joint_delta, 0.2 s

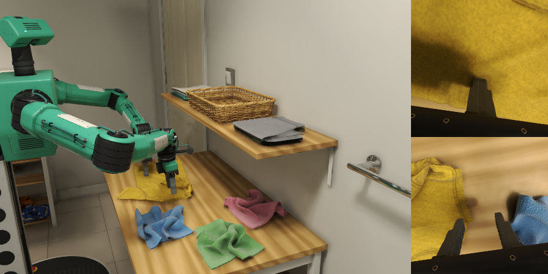R joints 75 59 -92 114 72 -77 -122, 526 -292 75, 8 0 -100, -1 -100 0, 48. L joints 75 23 -101 104 72 -77 84, 492 33 14, 0 -1 -100, 0 -100 1, 0. Torso joints 604. Base. Camera 193 -1525 679, 35 89 -30, 93 -37 -2

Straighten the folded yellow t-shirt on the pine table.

R503465507487465508527502 L499499499499499500500501 B500500500
